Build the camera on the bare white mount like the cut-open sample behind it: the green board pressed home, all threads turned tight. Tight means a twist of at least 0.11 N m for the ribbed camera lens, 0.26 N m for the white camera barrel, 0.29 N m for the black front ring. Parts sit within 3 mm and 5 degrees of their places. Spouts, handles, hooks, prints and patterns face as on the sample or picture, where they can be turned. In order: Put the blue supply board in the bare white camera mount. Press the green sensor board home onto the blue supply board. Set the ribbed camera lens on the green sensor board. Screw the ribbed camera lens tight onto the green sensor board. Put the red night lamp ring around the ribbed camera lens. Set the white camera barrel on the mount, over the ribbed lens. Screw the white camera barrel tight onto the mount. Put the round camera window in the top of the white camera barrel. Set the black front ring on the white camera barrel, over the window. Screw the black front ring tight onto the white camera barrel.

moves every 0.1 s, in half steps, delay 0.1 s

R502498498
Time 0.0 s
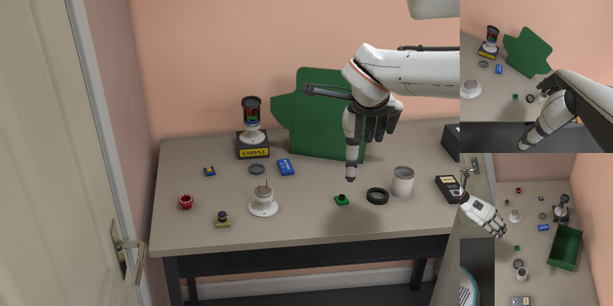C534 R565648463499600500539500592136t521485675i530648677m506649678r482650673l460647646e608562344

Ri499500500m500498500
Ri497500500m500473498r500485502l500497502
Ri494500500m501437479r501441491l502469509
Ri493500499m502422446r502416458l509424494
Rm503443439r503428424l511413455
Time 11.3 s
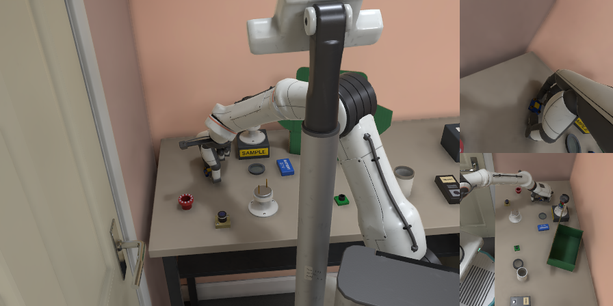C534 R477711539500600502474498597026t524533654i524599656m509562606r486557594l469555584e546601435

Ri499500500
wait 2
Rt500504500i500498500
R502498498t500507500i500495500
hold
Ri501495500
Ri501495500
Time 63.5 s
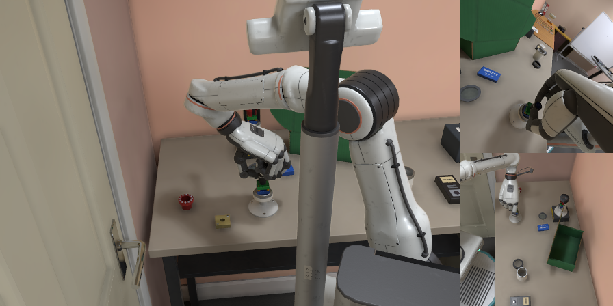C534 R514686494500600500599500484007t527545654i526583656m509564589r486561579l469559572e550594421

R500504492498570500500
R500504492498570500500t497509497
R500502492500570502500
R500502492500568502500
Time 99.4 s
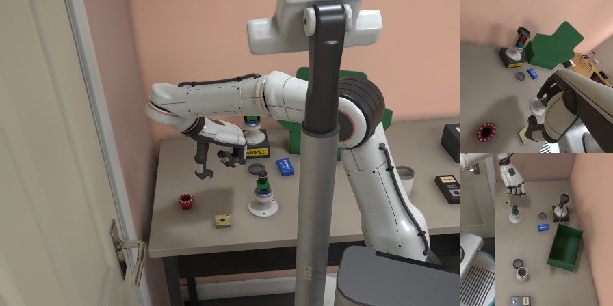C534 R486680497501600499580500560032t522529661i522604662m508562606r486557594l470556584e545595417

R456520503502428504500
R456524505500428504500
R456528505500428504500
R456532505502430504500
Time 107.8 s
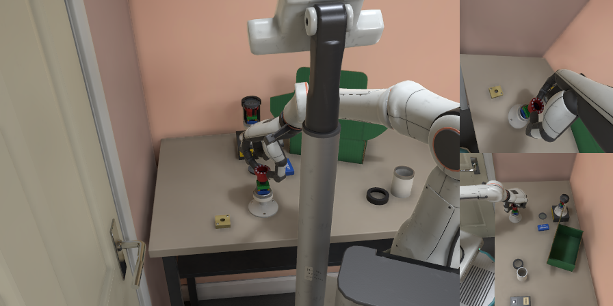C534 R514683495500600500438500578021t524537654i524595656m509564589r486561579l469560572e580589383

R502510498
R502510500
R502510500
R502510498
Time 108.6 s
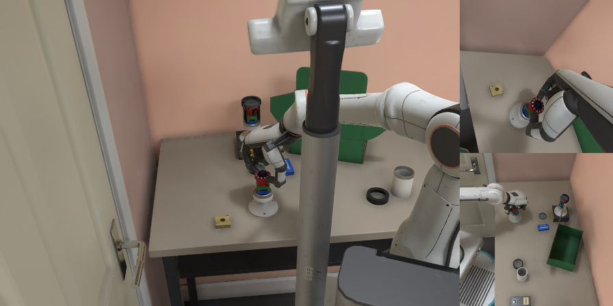C534 R514687495500600500438500578021t524537654i524595656m509564589r486561579l469560572e580589384

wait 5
Rt500503499i501497499
Rt500501500i500499500
Rt500499500i500501500
Rt500498500i500502500
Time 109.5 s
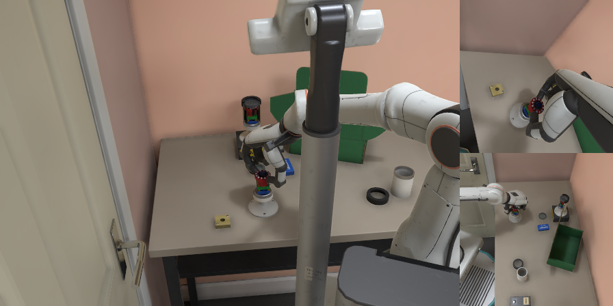C534 R514687495500600500438500578022t524536654i524596656m509564589r486561579l469560572e580589384

Rt500497500i500502500
Rt500497500i500503500
Rt499496503i499505502m500499506r500497504l501497503
Rt499497502m500499508r500498504l500498504
Rm500499508r500497509l501497508
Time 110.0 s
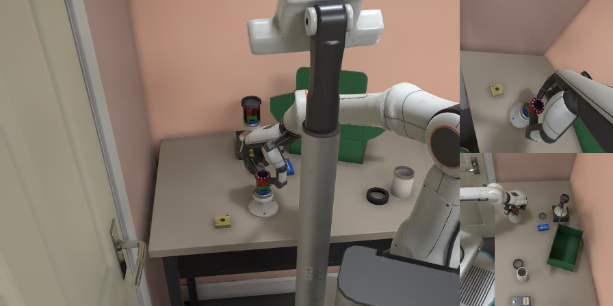C534 R514687494500600500438500578029t523532656i524601657m509563592r486560581l469558574e580589384

Rm500500509r500500506l500500505
R500494500m500500508r500499504l501499503
R502484500m500499507r500500503l501500502
R502472500l501500502
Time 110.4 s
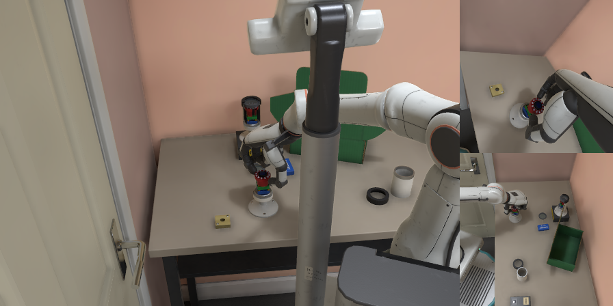C534 R514686495500600500438500578030t523531656i523602658m509562603r486558588l469556580e580589384

R502462498r500500503l500500502
R502460498r500500503l500500502
R502468500l500500502
R502482500r500499502l501500502
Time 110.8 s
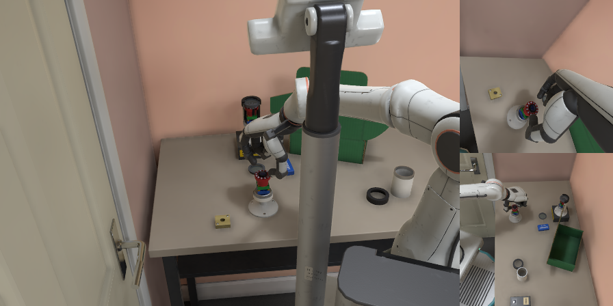C534 R514679494500600500438500578030t523531656i523602658m509561605r486558592l469556583e581589382

Rl501499501
Rl501499501
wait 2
Rt500499501i500502502m500500501
Rt501492510i500512512m499502516
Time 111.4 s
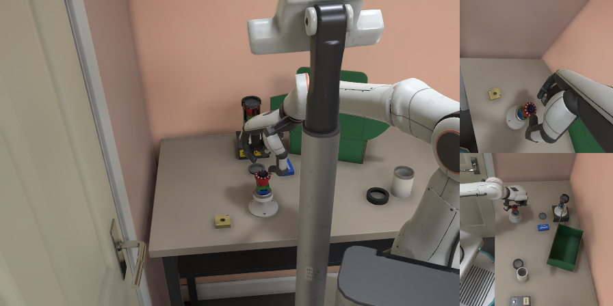C534 R514677495500600500438500578030t523531656i523602658m509561605r486557594l470555584e581590382

Rt501476520i502529520m498520549
Rt500463518i507538516m498552566
Rt500465508i507532505m501582552
Rt499479500i506512500m502569523
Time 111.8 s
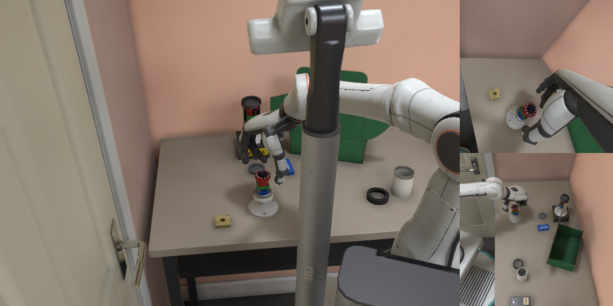C534 R514677495500600500438500578095t523500677i527639679m507594667r486557594l470555584e581590382

Rt499491499i505505499m502534503
Rt498496499m501512499
Rm500504500
hold
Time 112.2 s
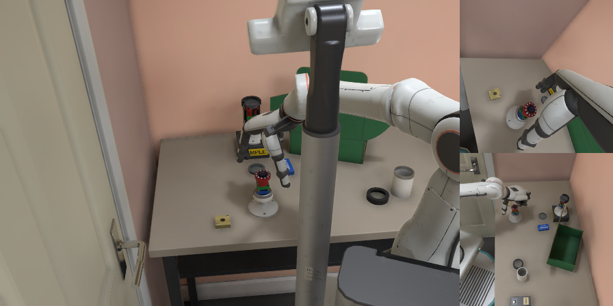C534 R514677495500600500438500578136t522485675i533647678m509647677r486557594l470555584e581590382

Rt500499500
hold
hold
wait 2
R512498501t500505501i500494500m500494500
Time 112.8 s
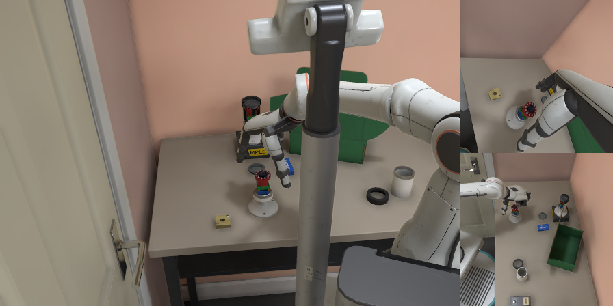C534 R514677495500600500438500578136t521484675i533647678m509649678r486557594l470555584e581590382

R526496502t500511501i500489500m500488500
R548496503t500512501i500488500m500488500
R568496506500498500500t500513500i500489500m500488500
R584498507t500512500i500487500m500488500
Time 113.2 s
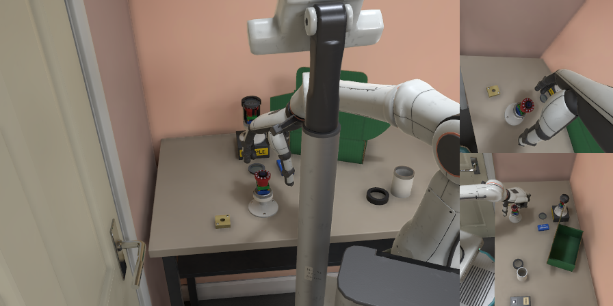C534 R519677495500600500438500578122t522494677i533636678m509638678r486557594l470555584e581590379

R594498510500498498500t500513500i500487500m500488500
R596498510500498498500t500513500i500488500m500488500
R598500510t500512500i500489500m500488500
R598502510498498498500t500510500i500495500m500489500
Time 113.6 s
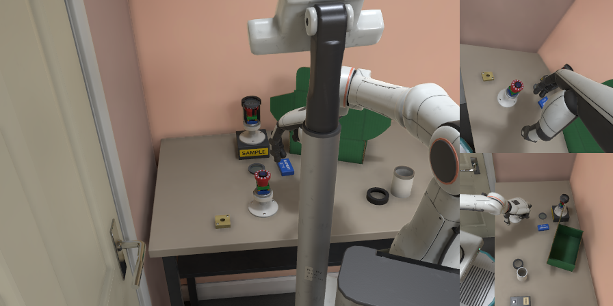C534 R538677497499600501436499577091t522510677i533621678m509624678r486557594l470555584e576591375

R598502508498496498500t500503500i500496500m500495500
R596502510t500503500m500497500
R598502510498498498500i500497500
R596504508t500509500i500495500m500495500r500500497l500501497
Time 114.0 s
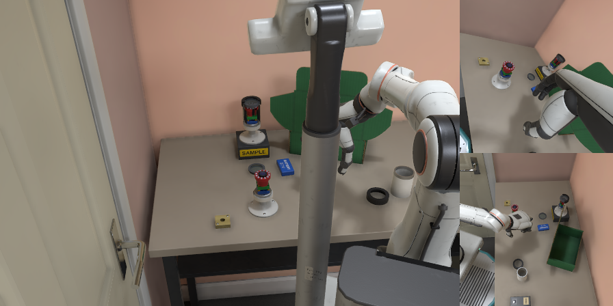C534 R559677499499600501435498576075t522518677i533614678m509614678r486557594l470555584e571590378

R596506510498496496500t500501500i500499500m500499500r499500500l500500501
R596508510l500500501
R598508510498498498500r500500502
R596508508498498498500
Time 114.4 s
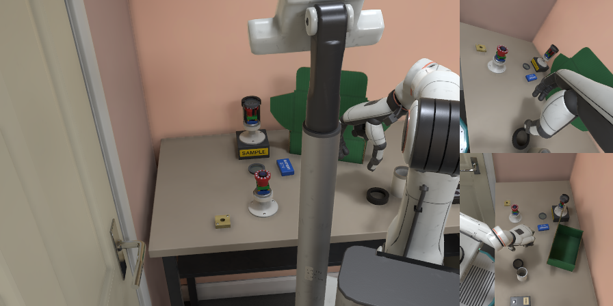C534 R579678501499600501433499574069t522522677i533612678m509612678r486557593l470555584e569588387

R594510508498498498500
R594514508498498498500
R592518508498498498500
R576520507
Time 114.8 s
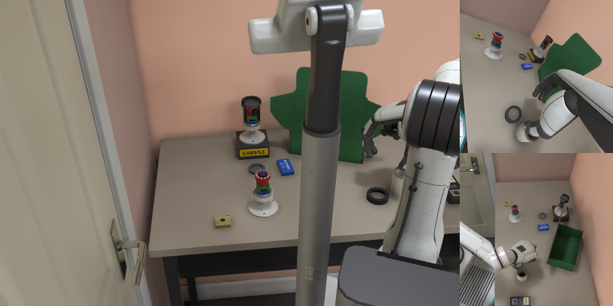C534 R599680503499600501432499573071t522520677i533612678m509613678r486557594l470556585e574588398

R560522506
R538522502
R520520501
R506510500500498498500
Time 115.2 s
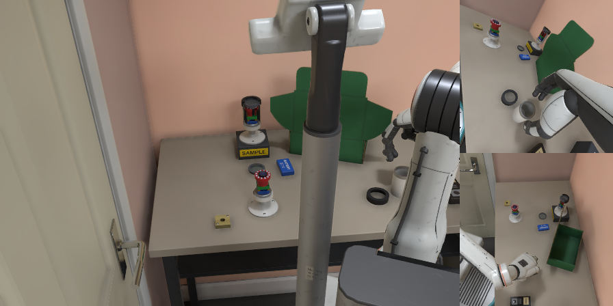C534 R613684504499600500432499573071t522520677i533612678m509613678r486557594l470556585e580588406

hold
hold
hold
hold
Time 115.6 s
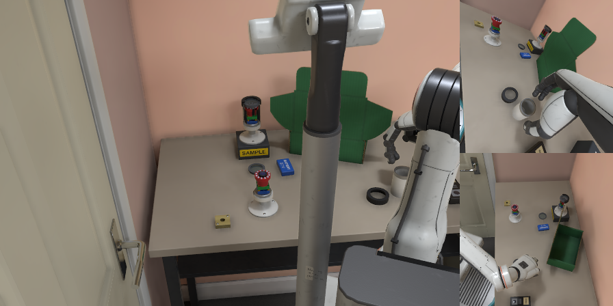C534 R614686504500600500431500572071t522520677i533612678m509613678r486557594l470556585e581589407

hold
hold
R498498498
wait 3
R494506496
